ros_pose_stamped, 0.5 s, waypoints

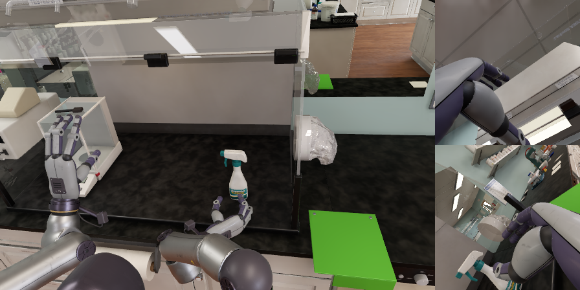R 557 -68 219, 100 8 -1, 8 -100 1, 48, tips 16 19 136, 25 83 138, 6 84 138, -15 84 134. L 451 265 522, 96 -5 27, 27 -1 -96, 106, tips 17 12 136, 28 -115 137, 6 -116 138, -18 -116 134. Camera -121 -176 896, 81 16 -56, 13 -99 -9
right_pose: {position: {x: 0.5566, y: -0.0681, z: 0.2194}, orientation: {x: -0.708, y: -0.031, z: -0.705, w: 0.024}}
right_gripper: {position: 0.0481}
right_thumb: {thumb_x: 0.0165, thumb_y: 0.0189, thumb_z: 0.1363}
right_index: {index_x: 0.0254, index_y: 0.0830, index_z: 0.1379}
right_middle: {middle_x: 0.0055, middle_y: 0.0839, middle_z: 0.1378}
right_ring: {ring_x: -0.0148, ring_y: 0.0841, ring_z: 0.1335}
left_pose: {position: {x: 0.4511, y: 0.2648, z: 0.5220}, orientation: {x: -0.417, y: 0.439, z: -0.576, w: 0.549}}
left_gripper: {position: 0.1056}
left_thumb: {thumb_x: 0.0166, thumb_y: 0.0123, thumb_z: 0.1356}
left_index: {index_x: 0.0284, index_y: -0.1147, index_z: 0.1373}
left_middle: {middle_x: 0.0055, middle_y: -0.1162, middle_z: 0.1380}
left_ring: {ring_x: -0.0176, ring_y: -0.1161, ring_z: 0.1340}

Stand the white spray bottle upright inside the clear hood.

finished: true
